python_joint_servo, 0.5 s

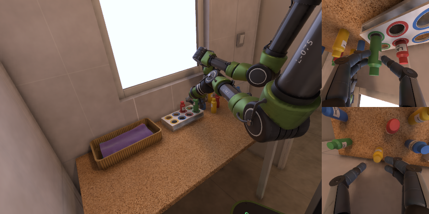R joints 21 12 95 -48 -97 -106, 480 -481 132, -4 -13 -99, 26 95 -14, 41, tips 0 -30 146, 12 29 147, -12 28 147. L joints -54 13 82 -44 -58 -69, 494 -250 110, 34 -58 -75, 87 50 1, 24, tips 0 21 145, 12 -18 146, -12 -22 146. Torso joints 700. Base. Camera 189 519 517, 52 -72 -45, -84 -53 -13
right.servo_j([0.364, 0.211, 1.652, -0.842, -1.696, -1.850])
right.gripper.move(0.041)
right.move_thumb(0.000, -0.030, 0.146)
right.move_index(0.012, 0.029, 0.147)
right.move_middle(-0.012, 0.028, 0.147)
left.servo_j([-0.939, 0.230, 1.426, -0.763, -1.014, -1.209])
left.gripper.move(0.024)
left.move_thumb(0.000, 0.021, 0.145)
left.move_index(0.012, -0.018, 0.146)
left.move_middle(-0.012, -0.022, 0.146)
torso.move(0.700)
base.move(0.000, 0.000, 0.000)

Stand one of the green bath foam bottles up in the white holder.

right.move_thumb(0.000, -0.029, 0.146)
right.move_middle(-0.012, 0.029, 0.147)
left.servo_j([-0.943, 0.232, 1.404, -0.780, -1.008, -1.198])
left.gripper.move(0.009)
left.move_thumb(0.000, 0.012, 0.142)
left.move_index(0.012, -0.014, 0.145)
left.move_middle(-0.012, -0.011, 0.143)
